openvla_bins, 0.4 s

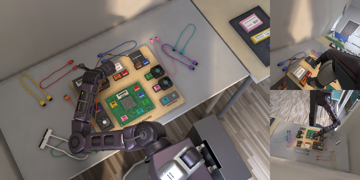R -135 -102 1559, -11 8 99, 75 -65 14, 19, tips 13 17 104, 13 62 105, 5 36 62, -8 34 55, -18 32 50. Base. Camera 1583, 3 -40 -92

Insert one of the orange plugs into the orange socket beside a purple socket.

121 117 133 164 141 54 65 127 124 129 127 131 129 128 128 129 128 128 129 128 128 128 128 128 128
